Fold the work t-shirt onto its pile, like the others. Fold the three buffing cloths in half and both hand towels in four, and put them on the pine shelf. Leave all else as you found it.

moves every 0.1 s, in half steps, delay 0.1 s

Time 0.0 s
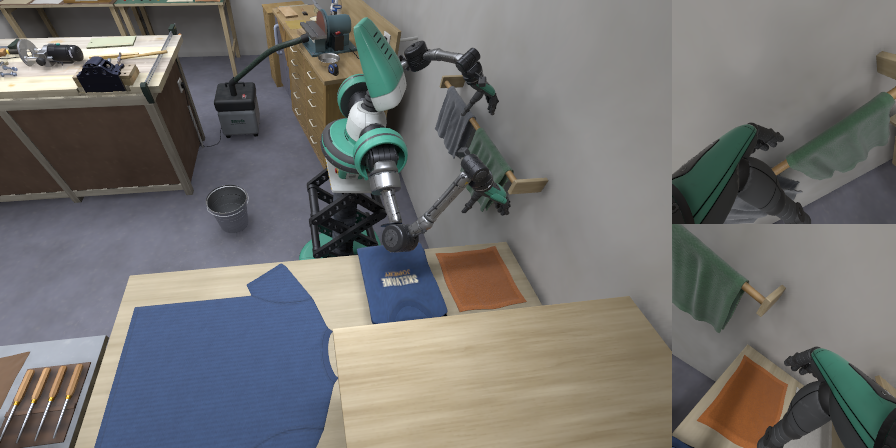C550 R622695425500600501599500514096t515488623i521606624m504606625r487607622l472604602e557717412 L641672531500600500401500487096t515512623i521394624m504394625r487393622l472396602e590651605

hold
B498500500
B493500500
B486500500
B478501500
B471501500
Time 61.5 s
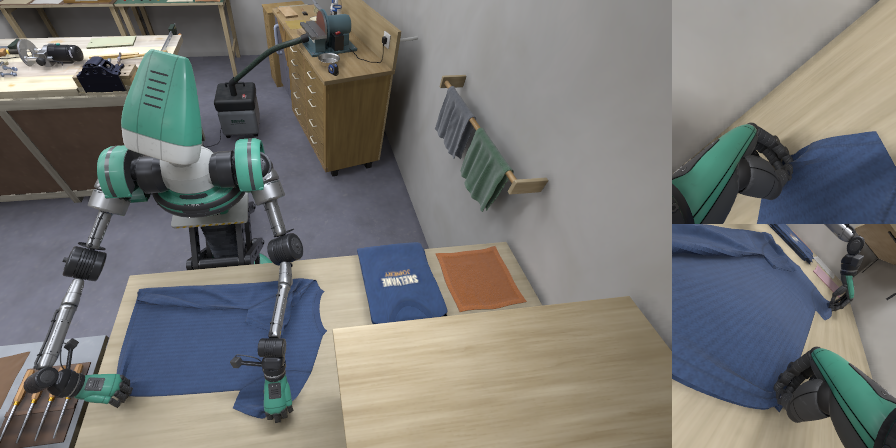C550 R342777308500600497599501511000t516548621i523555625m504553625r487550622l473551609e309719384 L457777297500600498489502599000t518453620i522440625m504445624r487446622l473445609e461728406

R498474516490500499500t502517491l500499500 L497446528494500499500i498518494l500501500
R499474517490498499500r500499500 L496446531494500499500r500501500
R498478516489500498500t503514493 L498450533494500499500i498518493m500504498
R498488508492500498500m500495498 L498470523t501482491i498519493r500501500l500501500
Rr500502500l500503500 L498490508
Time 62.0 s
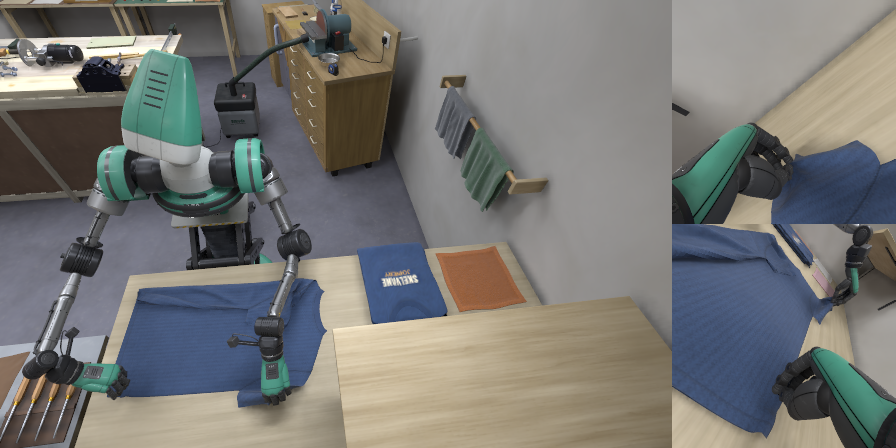C550 R341771311501599487599500512000t515552619i524551624m504551623r487548622l472550609e300724391 L457764305501600492488508599000t518453621i522440626m504448623r487448622l473446609e467732414

R500500500i496488495 Lr500501500
Rl500502500 Ll500501500
Rt502506497i497492497m500497499 Lt501481491
Rt501499500i499496499m500499500
Rt500497500i499497499r500501500 Lm501504499
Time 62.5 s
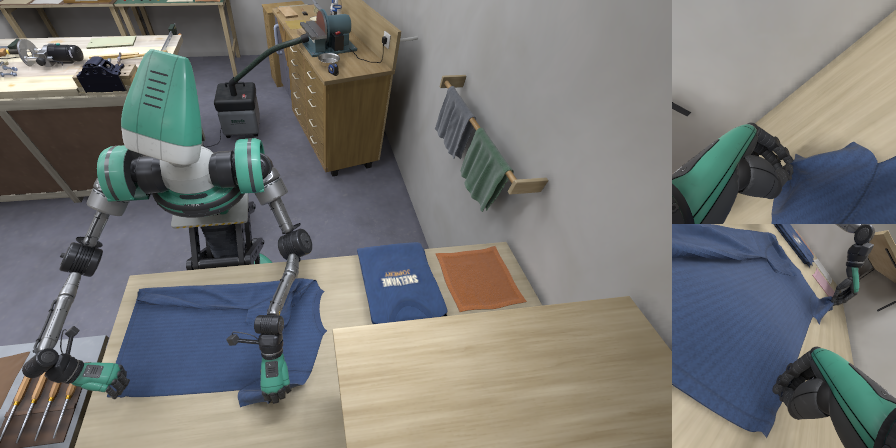C550 R341771311501599487599500512000t514552619i523552625m504551624r487550622l472553609e299725392 L457763305501600493488507599000t518453621i522440626m504448623r487449622l473447609e468733415

Rt500493501i500499500m500501501r500502500l500502500 Li498520492r500501500
R501500497503500501500t499486503i500505501m499507502r500507500l500505500 Lt501481490l500501500
R501500497504500499500i501507502m499506502r500505500
R501500497506500498500t499484503i501509502m499508501r500507500l500506500 Lm500504498
R501500497506500498500t500494501i499503500m501503500r500502500l500503500
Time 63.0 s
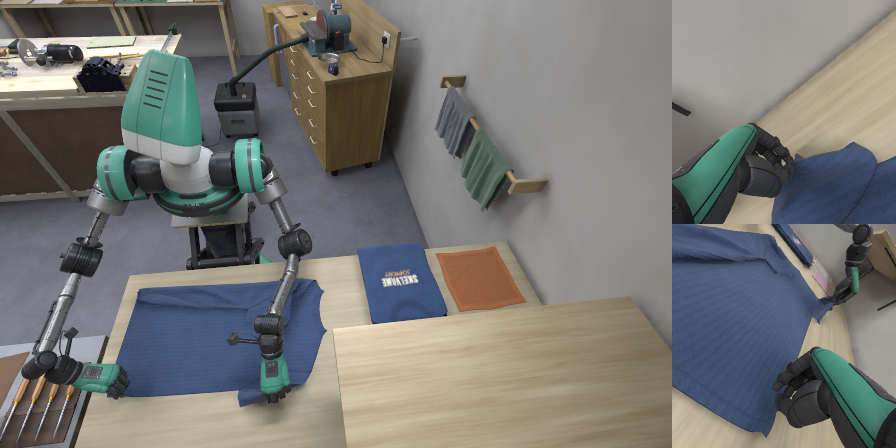C550 R341771311501599489599500512003t514539622i524558627m503556626r487556622l472557609e300724391 L457763305501600493488507599000t518453621i522440626m504448624r487450622l472448609e468732415

R501500497506500501500t500493501i499505500m501506500r500506500l500506500
R502502499506500501500t501498501i498501499m501502500r500502500l500503500
R502502499504500499500t501495501i499505499m500505500r500506500l500506500
R501502497504500499500t501499501i499500499m500501500r500501500l500502500
R499502498504500499500t500496501i499505500m500505500r500505500l500505500
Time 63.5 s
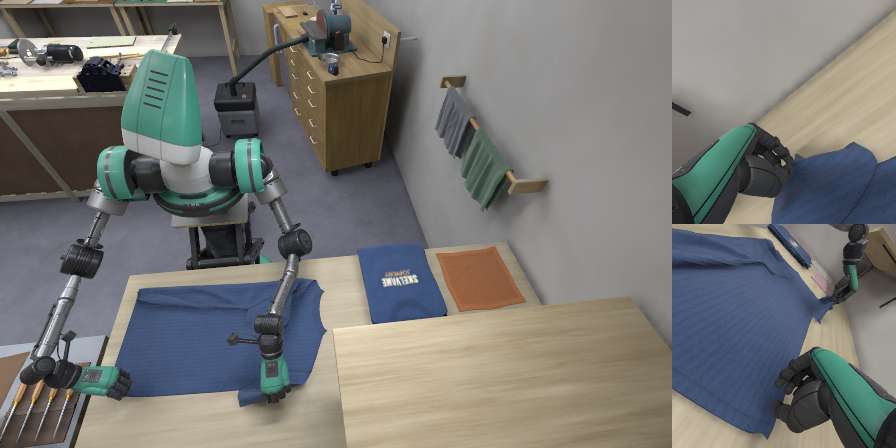C550 R342772311502600494599499512017t514530624i522563626m504562625r487563622l472565609e303722388 L457763305501600493488507599000t518453621i522440626m504449623r487450622l472448609e468732415

R499502498504500499500t501500501i499500500m500501500r500501500l500501500
R501502497504500499500t501496500i499505499m500506500r500505500l500505500
R502502499504500499500t501499500i500501499m500501500r500501500l500501500
R502504499504500499500t500495500i500505500m500505500r500505500l500505500
R499504498t500497500l500502500
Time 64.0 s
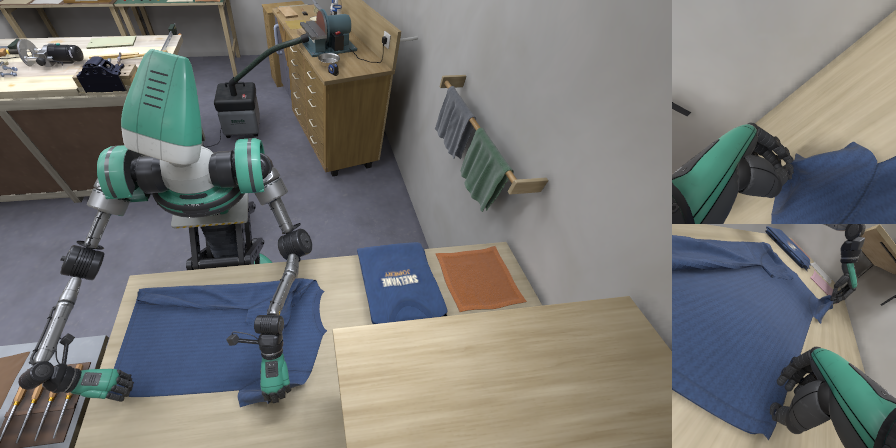C550 R342773310502600499599498512024t515527624i521567625m504567625r487567622l472569609e305720386 L457763305501600493488507599000t518453621i522440626m504449623r487450622l472448609e468732415

R499504498t500494500i500505500m500506500r500506500l500506500
R500506500i500504500l500504500
R500506500502500499500t500495500i500504500m500504500r500504500l500505500
R500508500i500504500m500504500r500504500l500504500
Rt500495500i500504500m500504500r500504500l500504500
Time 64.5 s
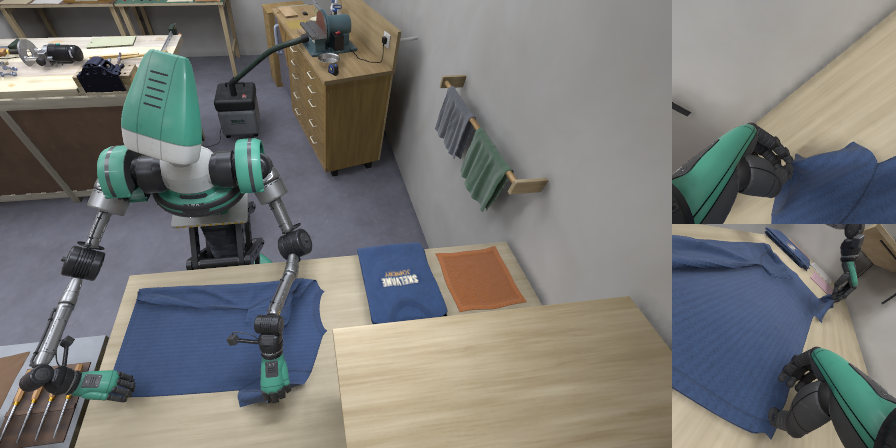C550 R342774310503600500599497512038t515520624i521573625m504574625r487574622l472576610e307719385 L457763305501600493488507599000t518453621i522440626m504449623r487450622l472448609e468732415

R500504500t500493500i500507500m500507500r500507500l500507500
hold
Rt500496500
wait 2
R500500500
R502506499
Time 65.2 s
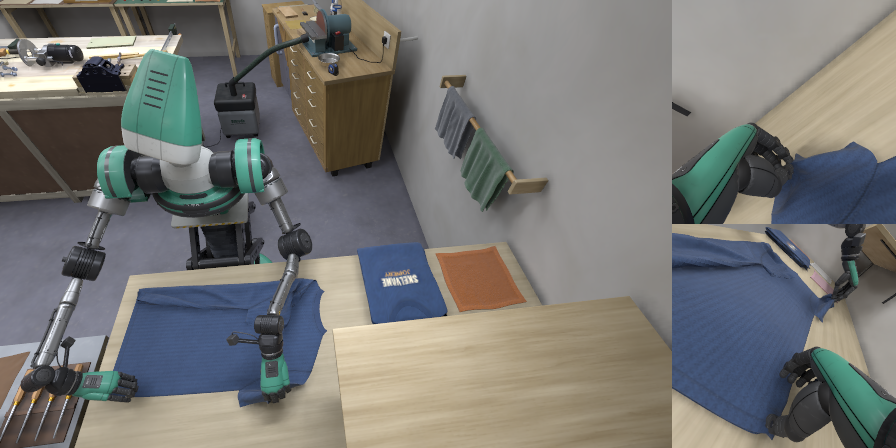C550 R342775310503600500599497512053t515513624i521581625m504581625r487582622l472584610e308719385 L457763305501600493488507599000t518453621i522440626m504449623r487450622l472448609e468732415

R504510499500502500500
R503508501
hold
R501500502
hold
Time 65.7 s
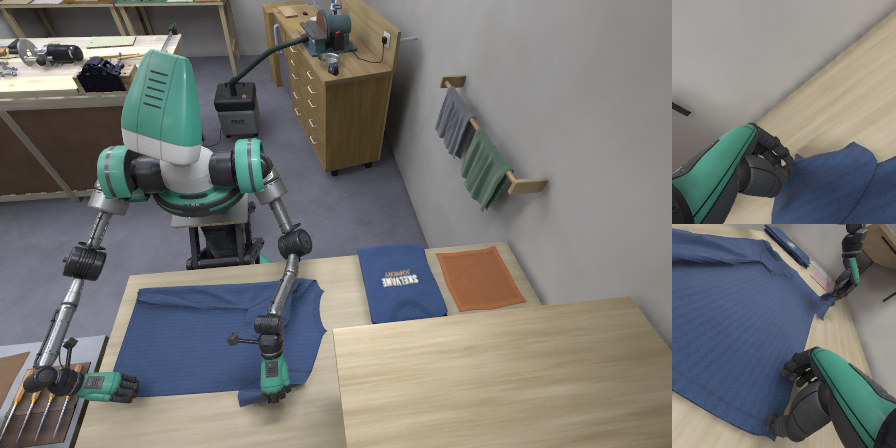C550 R342777310503600500599497511053t515513624i521581625m504581625r487582622l472584610e308719385 L457763305501600493488507599000t518453621i522440626m504449623r487450622l472448609e468732415

hold
R500502500
R500506500
R500508500
R500506500
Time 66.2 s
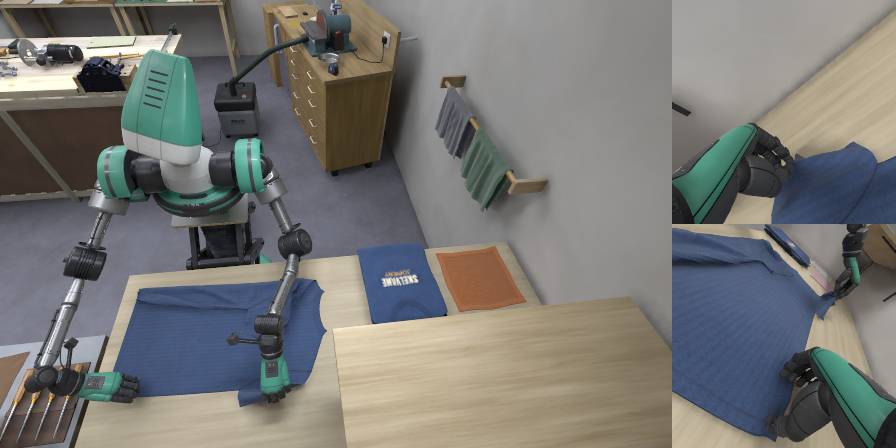C550 R342777310503600500599497511053t515513624i521581625m504581625r487582622l472584610e309719385 L457763305501600493488507599000t518453621i522440626m504449623r487450622l472448609e468732415

R501508502
hold
R498508501
hold
Rt501500500
Rm501500500
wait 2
Rt500504500i500498500m500499500r500495500l500496500
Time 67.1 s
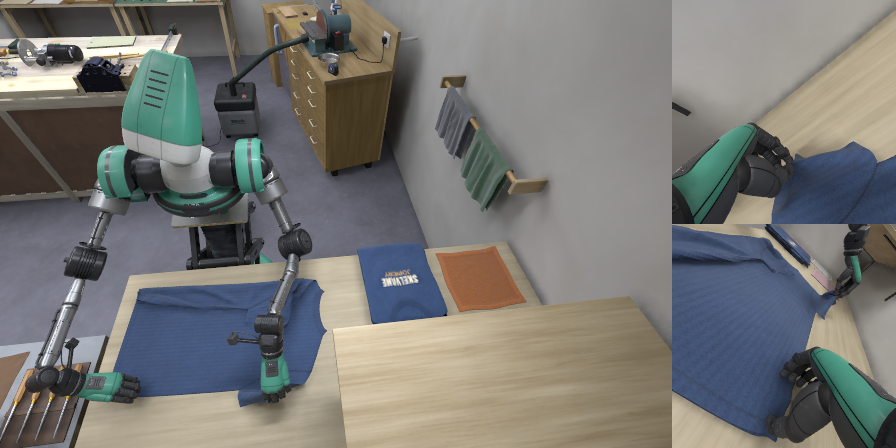C550 R342778310502600500599498511054t515512624i521581625m504581625r487582622l472584610e309719384 L457763305501600493488507599000t518453621i522440626m504449623r487450622l472448609e468732415

R501508502t501510500i500495500m500497500r500494500l500494500
Rt501518498i500491499m500495499
R504508502t502528494i499486498m500492498r500497500l500497500
Rt502528492i499485497m500491498r500496500l500496500
R504504502t501516496m500492499r500494500l500494500
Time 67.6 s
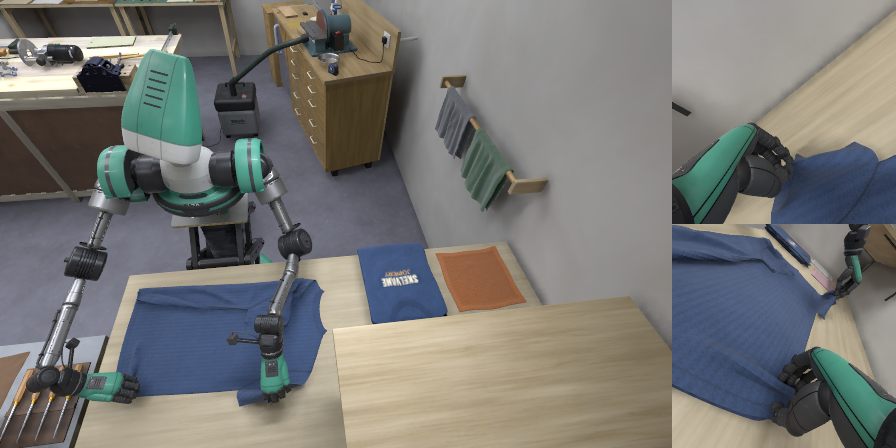C550 R343778310502600500599498511024t516534621i521571624m504574624r487575622l472577610e309720384 L457763305501600493488507599000t518453621i522440626m504449623r487450622l472448609e468732415

R503504501t500503500i500493499m500494500r500492500l501492500
R500506500t499495504i500497501r500493500l501493500
R500506500t499493503i500499501m500499501
R500506500500500500500t499490503i500502501m500501501r500500499l500501500
R501508502t499489503i501504501m500501501r500502500
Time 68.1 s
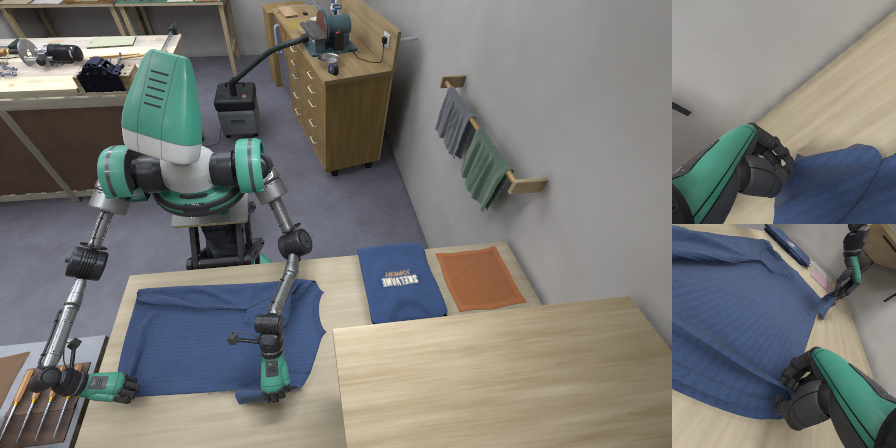C550 R344778310503600500599497511012t516538621i520563624m504567624r487566622l473568610e310720384 L457763305501600493488507599000t518453621i522440626m504449623r487450622l472448609e468732415

R503508501t499489503m500501501r500503500
Rt499493502m500502501r500498500l500498500
R501510502t500500501i500499500m500500501r500496500l500495500
Rt500509498i500494499m500498500
R501508502t502519493i499489497m500495498
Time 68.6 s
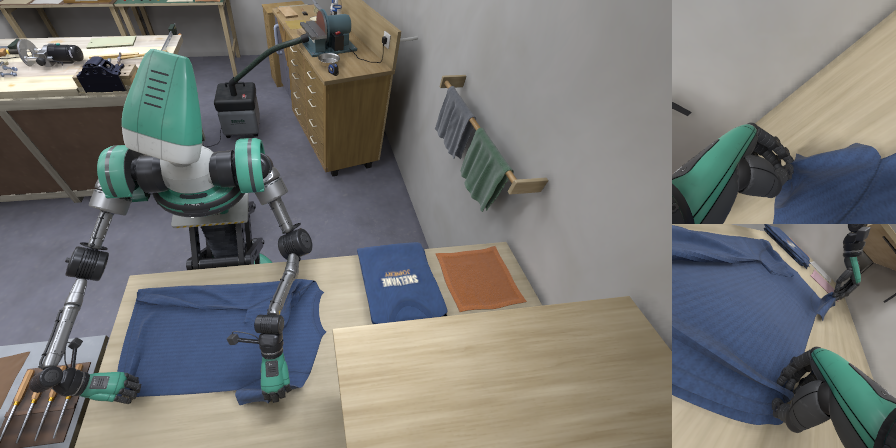C550 R345778310503600500599497511018t516533623i521565625m504568625r487565622l472567610e310720384 L457763305501600493488507599000t518453621i522440626m504449623r487450622l472448609e468732415

Rt502523491i499487496m500493498r500498500
R501508502r500497500l500498500
Ri500490497m500495499
R501508502t501514494i500489497m500495499r500498500l500497500
R503508501m500495499r500498500
R503508501i500488497m500495499
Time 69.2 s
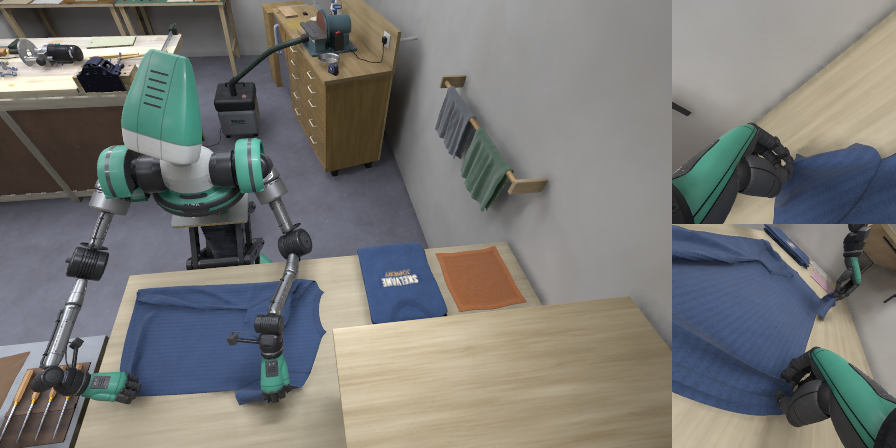C550 R345778310504600500599497511002t517545620i521560624m504563624r487561622l472563610e310720385 L457763305501600493489507599000t518453621i522440626m504449623r487450622l472448609e468732415

Rt501516493m500494498r500498500l500498500
Ri499487496r500498500
R501510502t501517492m500494498
Ri499487495r500498500l500499500
R501508502
Rt502518492l500499500
Ri500486495
Rm501494498
Rl500499500
R501506502498500501500r500499500 L500496500
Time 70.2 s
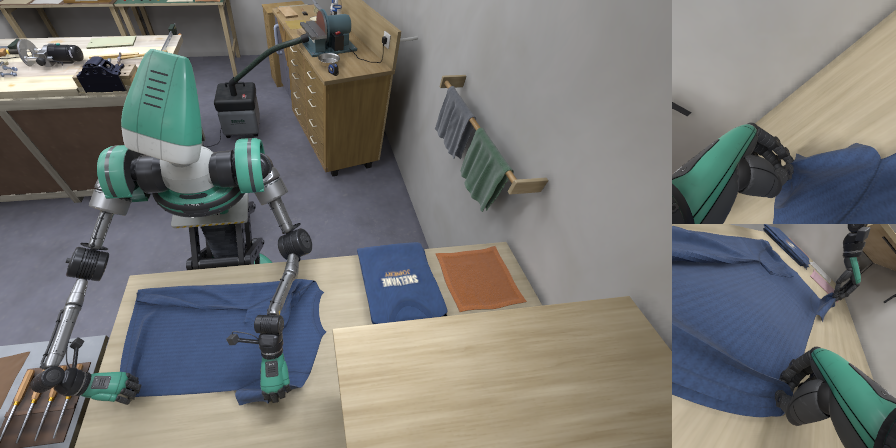C550 R346778310503600500599497511001t517544621i521560625m504561624r487557622l472559610e310720385 L457763305501600493488507599000t518453621i522440626m504449623r487450622l472448609e468732415

R501500504497500502500i499485495 L499488506
R499490510492500503500t501519491 L499476513497500499500
R498476516488500503500 L498464523496500501500
R498466518485500503500i500484494m500493498r500499500l500499500 L496456531496500501500
R498466523482500502500 L497456535497500499500
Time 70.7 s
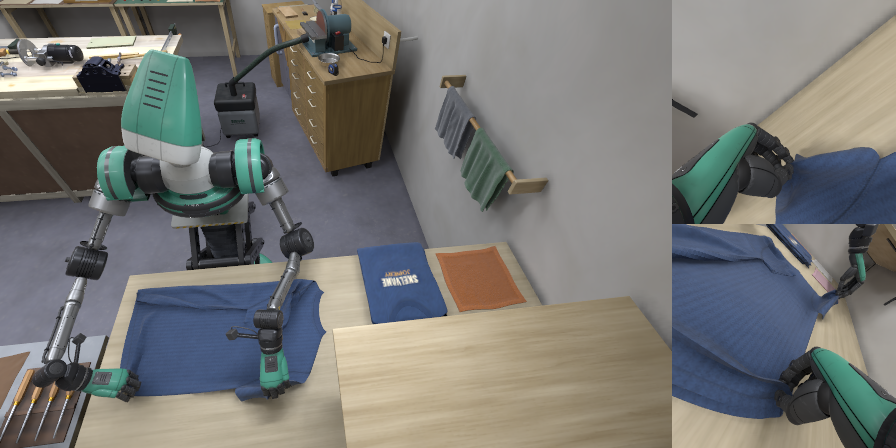C550 R346776312502600494599499511001t517545621i520560625m505560624r487556622l472558610e305724389 L456759308501600491488509599000t518453621i522440626m504449623r487450622l472448609e470733417

R499470527481498500500 L495462537497500499500
R497474528480498499500t501520490m500493497r500499500l500499500 L496464538494500499500
R497478528479500497500 L495468544
R498484533479500497500i498483494 L496472548497502499500
R496488534479500497500 L495478551
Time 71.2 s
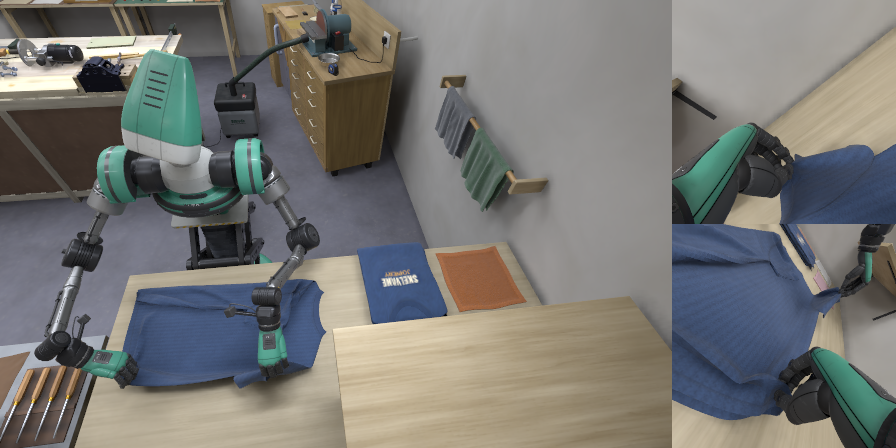C550 R345768318502597476599501511000t518544621i522560625m504559625r487555622l472557610e292730401 L455748318502599487488513598000t518453621i522440626m504449623r487450622l472448609e475735424

R496492534482500498500 L495484551498500501500
R498496533482498498500t501521490l500499500 L495486551
R499496532482498498500m500493497r500499500 L496490553
R499498532482500498500 L496494553502500499500
R498502530484500498500i499482493 L495500554
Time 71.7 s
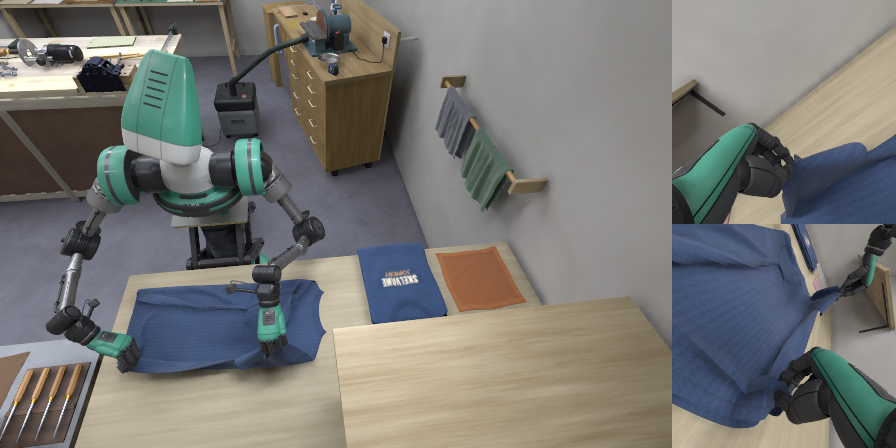C550 R344765326504591458599501512000t517544622i521560626m504559625r487554622l472556610e283733414 L454743332502599484488516598000t518453621i522440626m504449623r487450622l472448609e479737434

R499504527484500498500 L496506553504500499500
R496506524484500498500 L495512551
R498508523487498499500 L496518548504500502500
R499510520487498499500 L496524548506500501500
R499512520487500499500 L496528545
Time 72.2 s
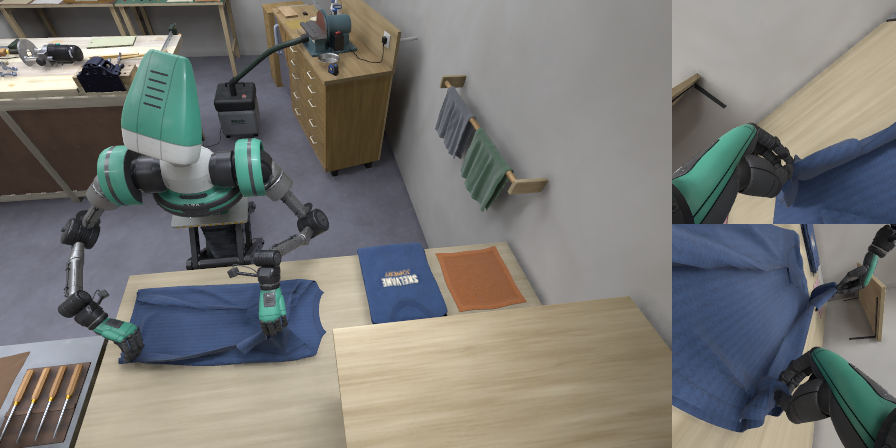C550 R344766333506584445599501512000t517544622i521560626m504559625r487554622l472556610e277734426 L453745346502599486488514598000t518453621i522440626m504449623r487450622l472448609e482739445

R499512520487500499500 L495530544504500499500
R499512520487500499500 L495530544506500501500
R498512518489500498500 L497532543506502501500
R500512519492500498500 L496532541506502501500
R500512519493500500500 L496534538507500500500
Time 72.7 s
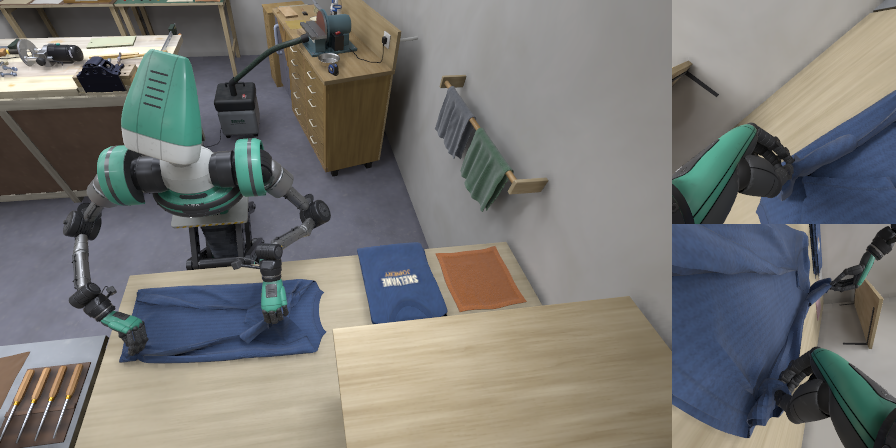C550 R343769338507576436599500511000t517544622i522560626m504559625r487554622l472556610e274734435 L452754359501600491489509599000t518453621i522440626m504449623r487450622l472448609e484740458

R499512517493500500500 L496536538507500500500
R498512516494500499500 L497538535507500500500
R498512516494500499500 L496540534507500500500
R498514516493500500500 L498542533507500500500e502492537
R500514514 L498540530506500501500e503492534
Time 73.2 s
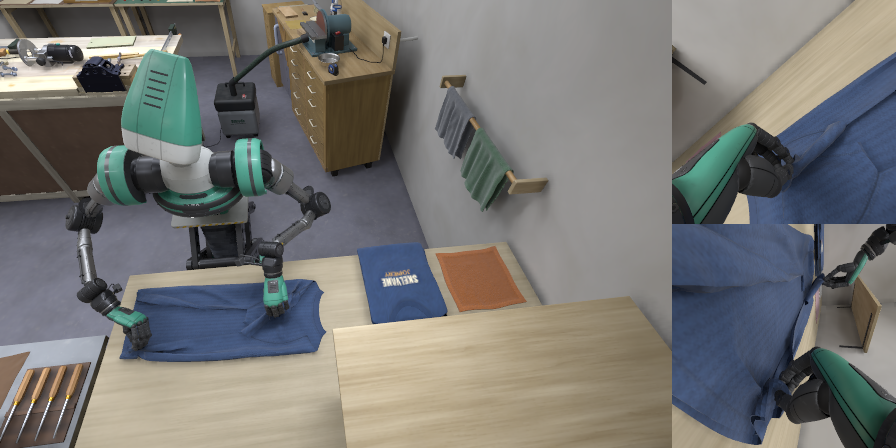C550 R343772342508572431599500511000t517544622i522560626m504559625r487554622l472556610e273733442 L451764369501600497489503599000t518453621i522440626m504449623r487450622l472448609e484739469

R500510512497500499500 L498532523e500496526
R500506507497500499500 L497524514503500501500e498498516
R499502503 L499510506
L499502503
hold
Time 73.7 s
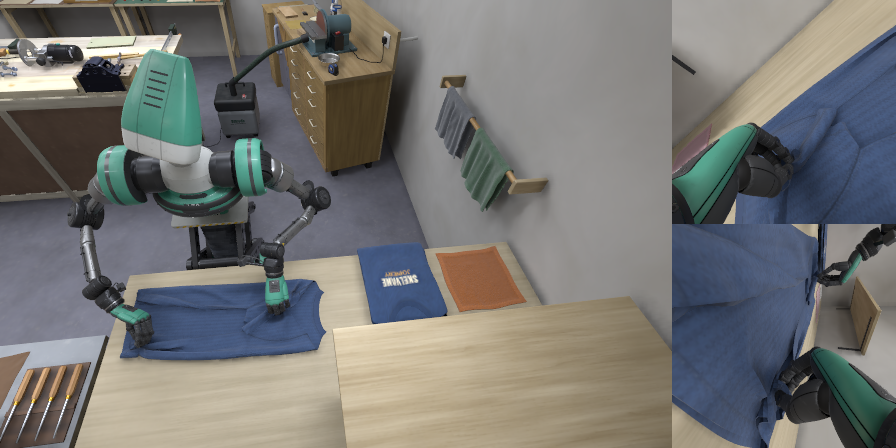C550 R343774345508570429599500511000t517544622i522560626m504559625r487554622l472556610e272733445 L450771374500600500489500599000t518453621i522440626m504449623r487450622l472448609e484738475

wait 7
Rt501517492i499484494 L500500500t500483492i498519493
R500500500503500501500t501516493i499486495m501494498 Lt499494498i498512496m500499500r500496500l500496500
Rt500510496i499489496m500496498r500501500l500501500 Lt497507502i498505498m500494501r500493500l500493500
R500498500504500499500t499498500i499495498m500499499r500505500l500505500 Lt497511503i498502499m500493502r500493500l500493500
R500498500506498501500t498488502i499502499m500503500r500507499 Lt497516503i499499499m500491502r500492500l500494500
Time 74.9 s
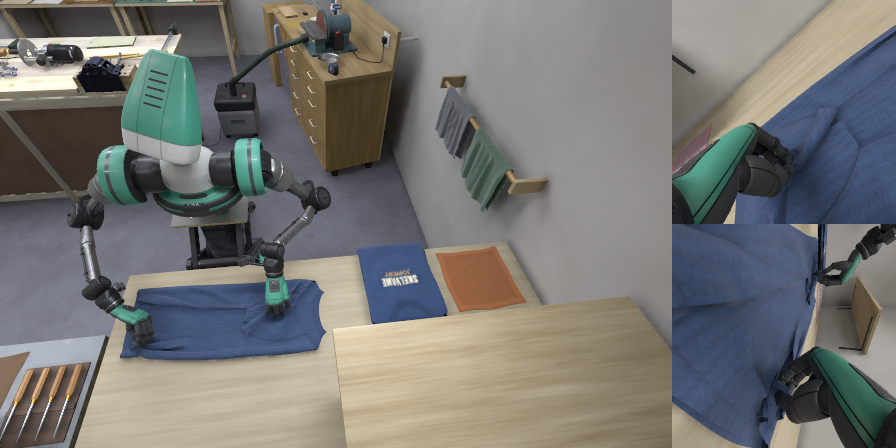C550 R343775345508571430599500511001t517544622i522560626m504559625r487554622l472556610e272733445 L450771374500600500489500599000t518454622i522440626m504447624r487446622l472445609e484738475

R499498498506498501500i500501499m500501500r500506500l500506500 L501498502t498510502i500498500m500496501r500496500l500496500
R499498498506500501500t498484502i500508500m500507500r500509500l501507500 Lt500507500i500495500m500495500r500494500l500494500
R500498500506500501500t499493501i500503501m500503500r500504500 Lt500501500i500498500m500499500r500498500l500497500
R500496500504500499500t500492500i500507500m500507500r500508500l501508500 L498500501t500504500i500494500m500495500r500495500l500494500
R500498500504500499500t501499500i500502500m500503500r500503500l500504500 Lt500501500i500498500m500498500r500498500l500498500
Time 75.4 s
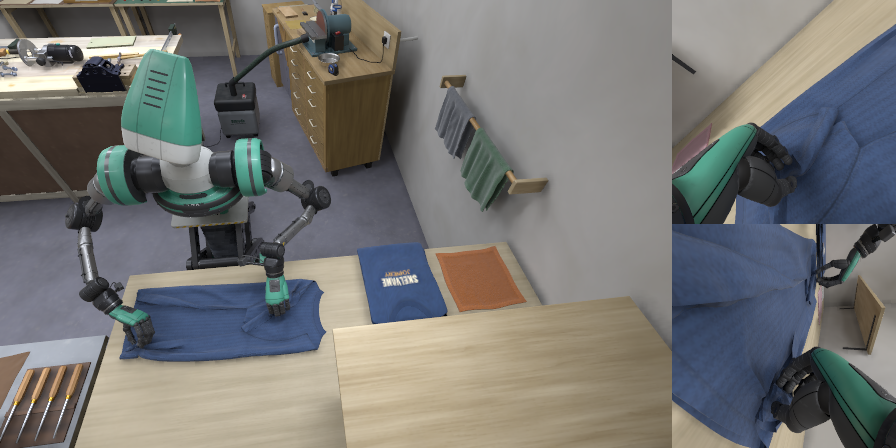C550 R343774345508574433599501512022t514528624i521565625m504565625r487565621l473566610e272733442 L450771375500600500489500599016t515469624i521438625m504438625r487437622l472436609e484738475

R500498500504500499500t501495500i500506500m500506500r500506500l500507500 Lt500504500i500495500m500495500r500495500l500495500
Rr500504500
R499498498503500501500t500497500 L501498502
hold
hold
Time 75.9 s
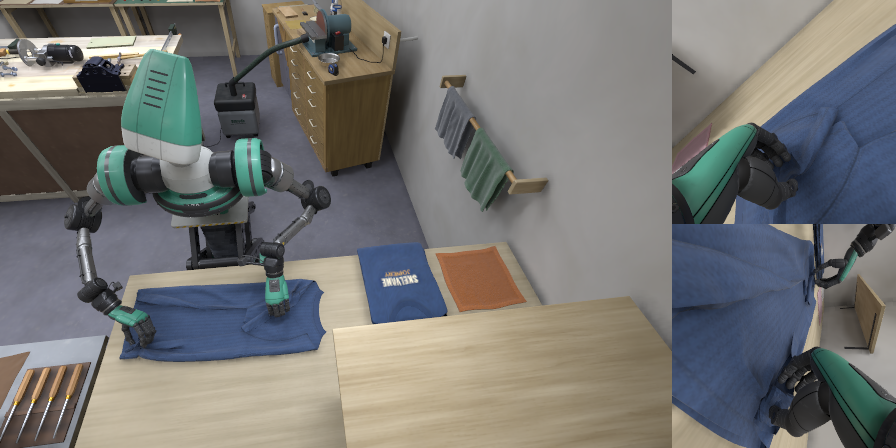C550 R343774345508577436599500512033t515523624i521571625m504571625r487572622l473574610e272732441 L450771375500600500489500599025t515473625i521433625m504433625r487432622l472430609e484738475

hold
R501496497506500501500 L498496497i500501500r500501500
R498490494513500501500 L497492492m500501500l500501500
R498484489520502501500 L498486489
R498480487525502502500 L497484488t500498500r500501500
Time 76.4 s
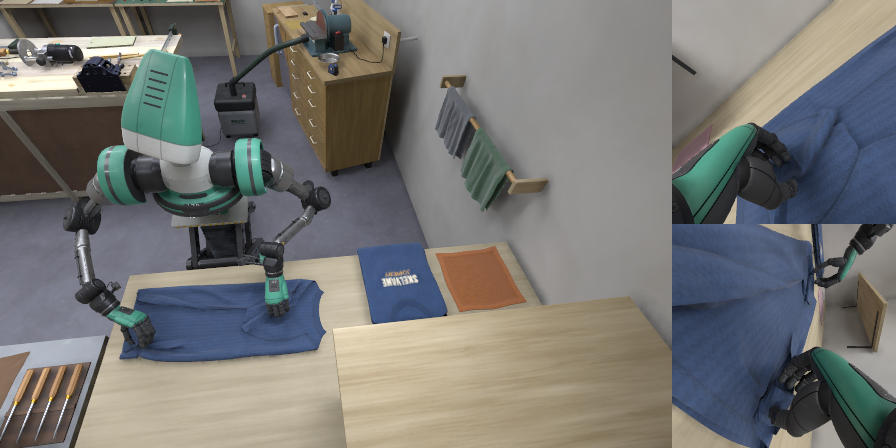C550 R342773344507579440599500512033t515523624i521571625m504571625r487572622l473574610e272732438 L450770374500600500489500599026t515473625i521433625m504433625r487432622l472430609e484738474

R497478485528500503500 L496482486t500499500i500501500m500501500l500501500
R496478486528500503500 L497482485500498500500r500501500
R496478486528500503500 L497482488t500499500i500501500m500501500
R497478485528502503500 L497482488r500501500l500501500
R497478485530502502500 L496480486i500501500m500501500
